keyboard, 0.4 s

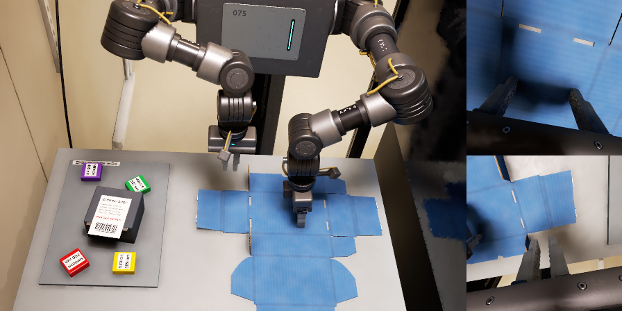R 47 1036 845, 0 100 0, -100 0 -1, 14. L 239 1176 812, 10 99 0, 0 0 -100, 76. Base. Camera 1191, 4 76 65, 100 -5 0

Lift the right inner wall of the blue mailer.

R> a44 f11 w1 j2 x12
